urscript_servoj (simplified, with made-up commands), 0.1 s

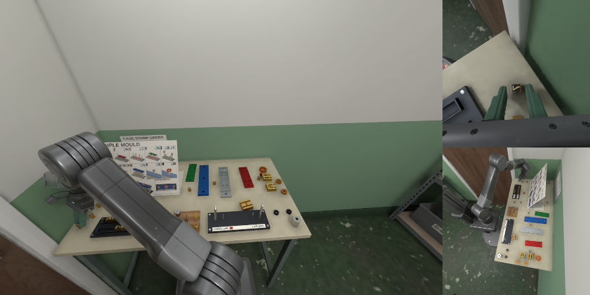R joints -61 61 54 27 68 78, 344 582 27, -37 20 -91, 48 88 0, 28. Torso joints 418. Base. Camera -81 -3 678, 83 -6 -56, -7 -100 0
servoj([-1.0594, 1.0597, 0.9370, 0.4742, 1.1931, 1.3692])
rq_move(189)
set_torso([0.418])
set_base([0.000, 0.000, 0.0000])

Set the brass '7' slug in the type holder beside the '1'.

rq_move(254)
set_base([0.000, 0.000, 0.0001])
